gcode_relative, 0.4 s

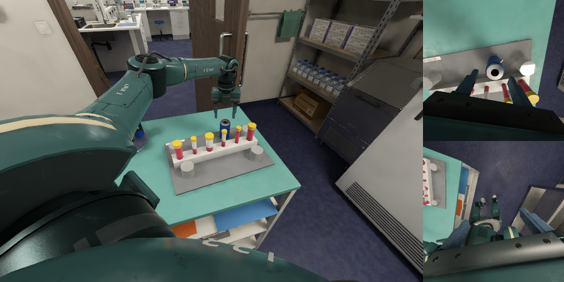R 310 -168 555, 0 0 -100, 0 -100 0, 110. L 582 420 138, 1 -1 -100, 63 -77 1, 66. Base. Head 42 43. Camera 91 55 550, 54 49 -68, 67 -74 0

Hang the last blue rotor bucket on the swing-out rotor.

T2 G91 G1 X2.3 Y-3.4 Z-2.6 A0.1 B0.4 C-0.3 S65.6
